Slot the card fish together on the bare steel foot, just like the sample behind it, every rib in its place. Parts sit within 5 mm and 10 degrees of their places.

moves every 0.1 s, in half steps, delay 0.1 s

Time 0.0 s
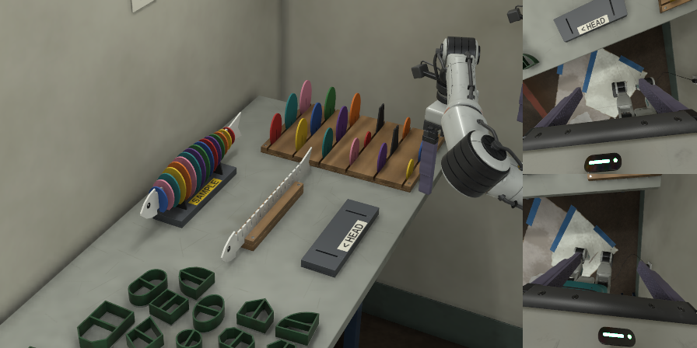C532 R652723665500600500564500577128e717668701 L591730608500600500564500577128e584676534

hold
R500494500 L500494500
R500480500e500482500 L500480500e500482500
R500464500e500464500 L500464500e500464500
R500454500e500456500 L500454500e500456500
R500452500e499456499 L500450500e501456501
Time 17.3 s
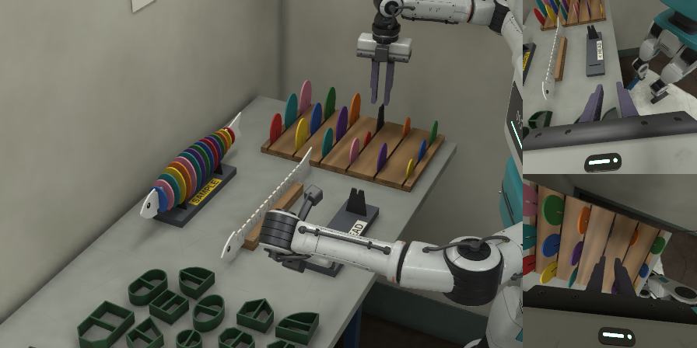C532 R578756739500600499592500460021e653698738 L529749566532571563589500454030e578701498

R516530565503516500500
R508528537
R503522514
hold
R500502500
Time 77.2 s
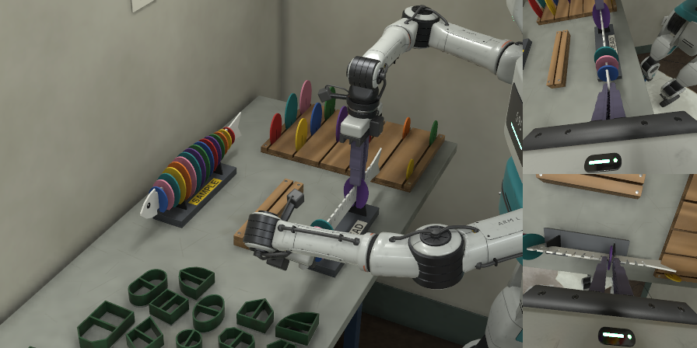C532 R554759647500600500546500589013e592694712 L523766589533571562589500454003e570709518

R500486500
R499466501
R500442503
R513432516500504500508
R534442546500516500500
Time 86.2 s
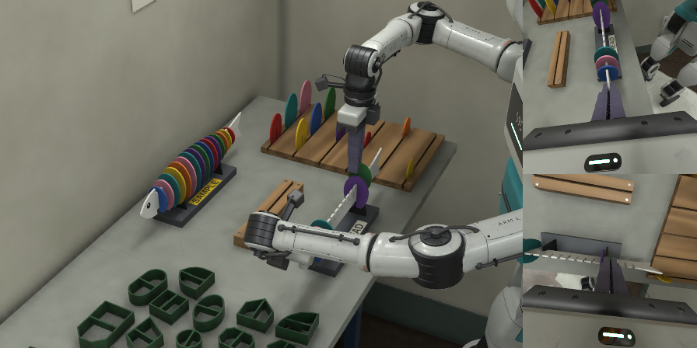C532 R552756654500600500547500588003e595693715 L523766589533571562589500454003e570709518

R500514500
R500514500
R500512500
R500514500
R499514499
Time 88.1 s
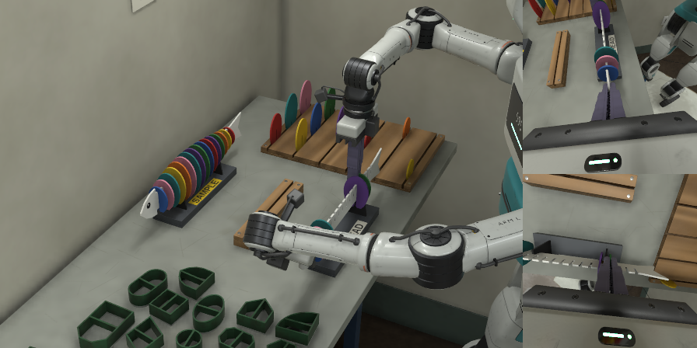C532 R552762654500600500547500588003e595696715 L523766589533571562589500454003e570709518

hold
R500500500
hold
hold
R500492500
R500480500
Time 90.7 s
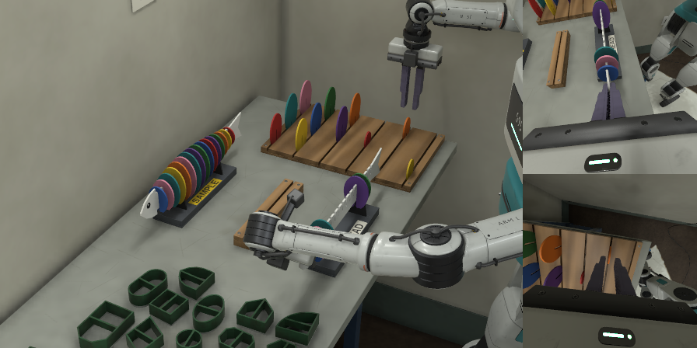C532 R598764743500600499588500453020e673700735 L523766589533571562589500453003e570709518

R503516506
R500506500
hold
hold
R499510499
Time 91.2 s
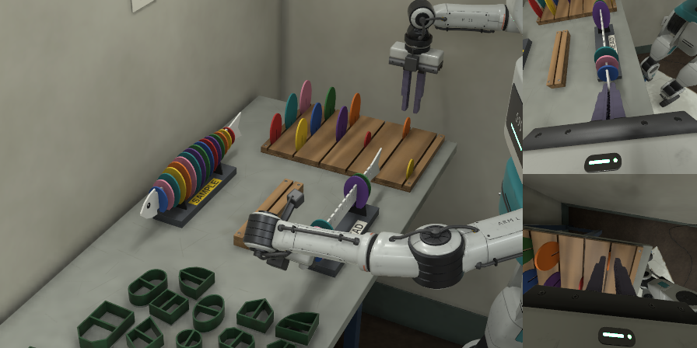C532 R599766744500600500588500453020e673700735 L523766589533571562589500453003e570709518

R497522500
R497534500
R499540499e497504500
R500532500e494506500
R500518500500500500500e497506500
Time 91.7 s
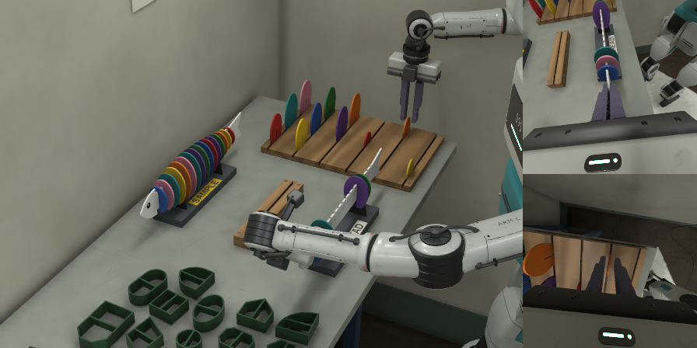C532 R598775744500600500588500453020e673701735 L523766589533571562589500453003e570709518

R500508500
hold
hold
R500500500500500500480
hold
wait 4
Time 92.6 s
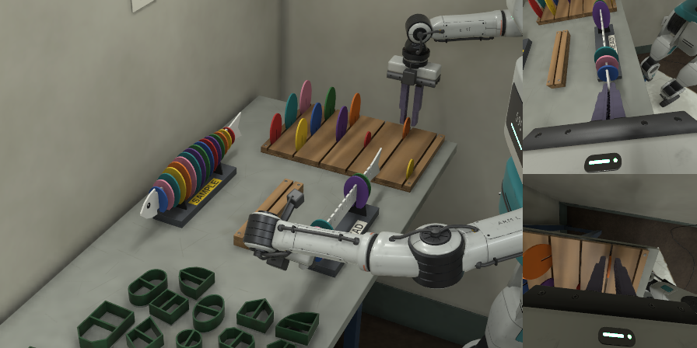C532 R598776744500600500588500453010e673701735 L523766589533571562589500453003e570709518

hold
hold
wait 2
R500486500
R499468499
R492444486500496500500
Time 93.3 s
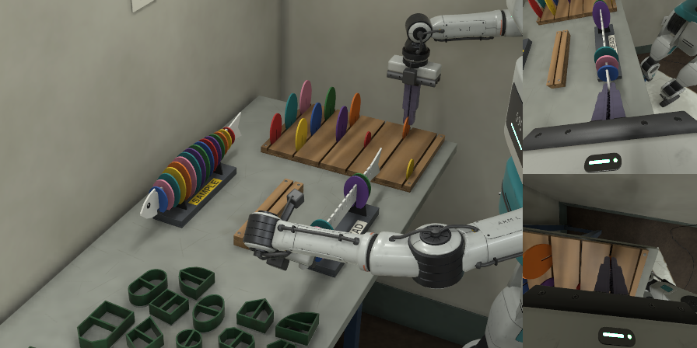C532 R598773744500600500588500453003e673701735 L523766589533571562589500453003e570709518

R483426469500490500500
R468428436500468500500
R453440406499444499500
R444452392500434497500
R440462388500434500500
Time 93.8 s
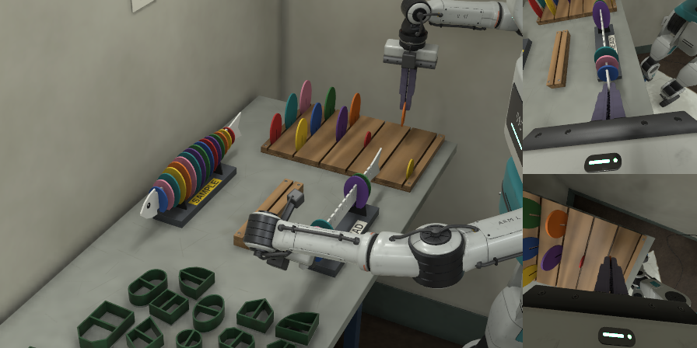C532 R590756727500600500599500483003e661699737 L523766589533571562589500454003e570709518

R440466385499434501500
R442468384497434500500
R442468386499434499500e388480489
R440468385499434499500e384472479
R440468385499434501500e382472465
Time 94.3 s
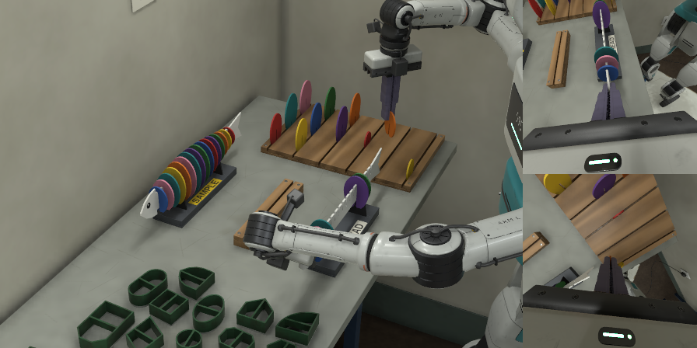C532 R573746695500600501589499546003e630693735 L523766589533571562589500453003e570709518

R442470386499434501500e384474454
R442474386497436500500e392472444
R444484392497444500500
R454508413499466501500
R469530440499488501500
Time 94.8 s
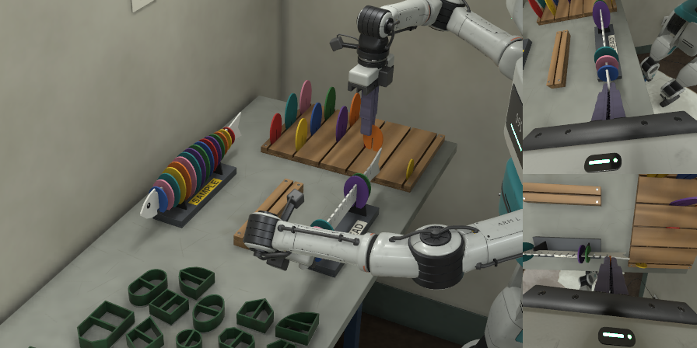C532 R558740664501600500549499587003e602688720 L523766589533571562589500454003e570709518

R485536470499498501500
R496530493
R500518500
hold
hold
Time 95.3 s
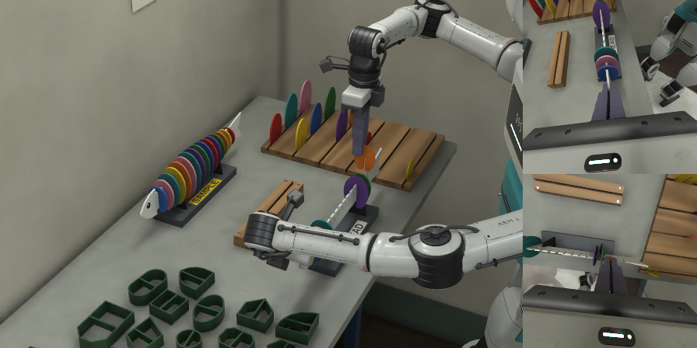C532 R555747658500600500547500588003e599690718 L523766589533571562589500454003e570709518

hold
R500502503
R500506503
R500510500
R500510500
R500510500
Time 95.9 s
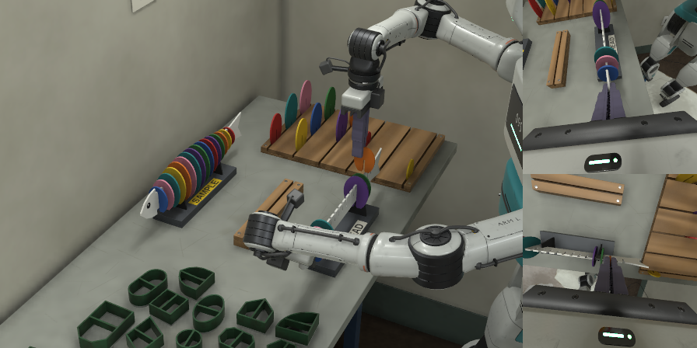C532 R555749658500600500547500588003e599691718 L523766589533571562589500453003e570709518

R500510500
R500510500
R500510500
R500510500
R500510500
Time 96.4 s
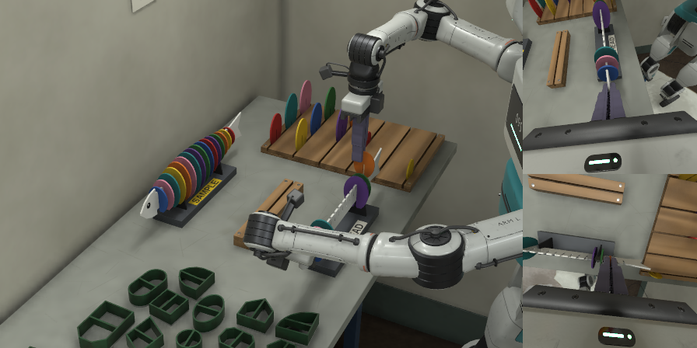C532 R555751658500600500547500588003e599692719 L523766589533571562589500453003e570709518

R500510500
R500512500
R499512501
R499512501
R500510500
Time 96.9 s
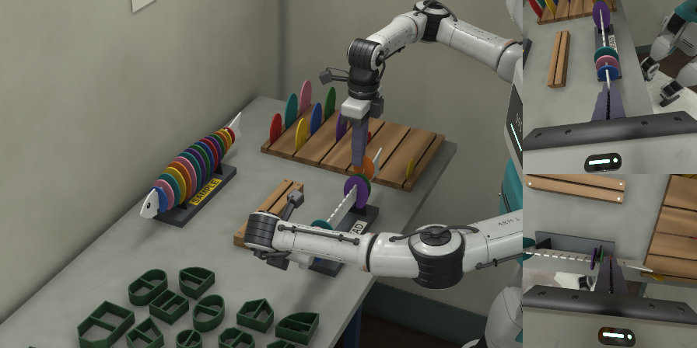C532 R555754658500600500547500588003e599693719 L523766589533571562589500454003e570709518

R500510500
R500512500
R500512500
R500512500
R500512500
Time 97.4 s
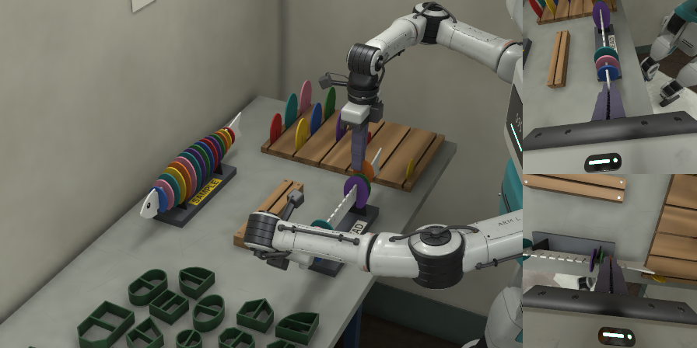C532 R555757658500600500547500588003e599695719 L523766589533571562589500454003e570709518

R500510500
R500510500
R500512500
R500512500
R500512500
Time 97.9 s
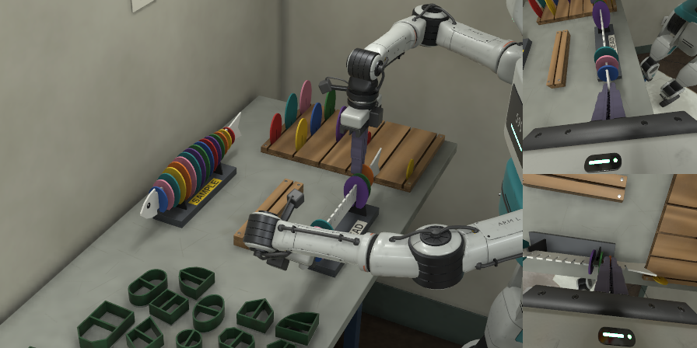C532 R555760658500600500547500588003e599696719 L523766589533571562589500454003e570709518

R500512500
R500510500
R500510500
R500512500
R500512500
